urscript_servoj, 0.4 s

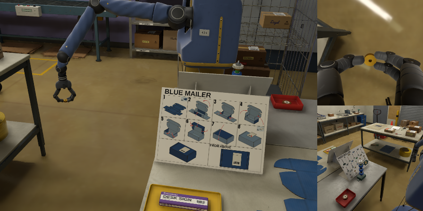R joints 37 102 -96 76 -33 20 -39, 196 -1044 486, 0 0 -100, -41 91 0, 23, tips 0 -25 158, 15 19 160, -15 20 160. Torso joints 501. Base. Camera 2179 -269 1529, -88 -4 -47, -5 100 2
servoj([0.6413, 1.7730, -1.6809, 1.3329, -0.5727, 0.3561, -0.6744])
rq_move(217)
set_thumb([0.000, -0.025, 0.158])
set_index([0.015, 0.019, 0.160])
set_middle([-0.015, 0.020, 0.160])
set_torso([0.501])
set_base([0.000, 0.000, 0.0000])

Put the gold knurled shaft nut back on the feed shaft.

servoj([0.6416, 1.7760, -1.6776, 1.3373, -0.5759, 0.3536, -0.6749])
rq_move(242)
set_thumb([0.000, -0.023, 0.157])
set_index([0.015, 0.017, 0.159])
set_middle([-0.015, 0.018, 0.159])
set_base([0.001, 0.018, 0.0968])
